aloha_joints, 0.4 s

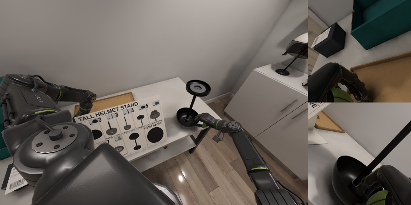R joints 48 4 -49 45 93 -47 -72, 571 69 49, 9 35 -93, 25 90 37, 0, tips 14 38 124, 23 50 124, 6 52 126, -10 43 56, -22 41 51. L joints 72 90 -122 75 90 -76 161, 127 659 36, 0 0 -100, 100 -9 0, 4, tips 16 -37 124, 24 -56 125, 7 -57 125, -10 -41 65, -22 -39 58. Torso joints 464. Base. Head 37 46. Camera 87 52 673, 55 41 -73, 60 -80 0
[1.248, 1.576, -2.127, 1.314, 1.573, -1.327, 2.812, 0.04, 0.016, -0.037, 0.124, 0.024, -0.056, 0.125, 0.007, -0.057, 0.125, -0.010, -0.041, 0.065, -0.022, -0.039, 0.058, 0.830, 0.079, -0.863, 0.786, 1.619, -0.827, -1.263, 0.00, 0.014, 0.038, 0.124, 0.023, 0.050, 0.124, 0.006, 0.052, 0.126, -0.010, 0.043, 0.056, -0.022, 0.041, 0.051, 0.464, 0.000, 0.000, 0.000, 0.644, 0.810]

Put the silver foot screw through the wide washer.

[1.258, 1.591, -2.114, 1.328, 1.560, -1.346, 2.813, 0.02, 0.015, -0.039, 0.124, 0.024, -0.055, 0.125, 0.006, -0.055, 0.125, -0.010, -0.040, 0.065, -0.021, -0.039, 0.058, 0.830, 0.081, -0.864, 0.790, 1.619, -0.828, -1.260, 0.01, 0.015, 0.050, 0.119, 0.022, 0.044, 0.121, 0.006, 0.048, 0.124, -0.011, 0.042, 0.056, -0.021, 0.041, 0.051, 0.464, 0.000, 0.000, 0.000, 0.644, 0.810]
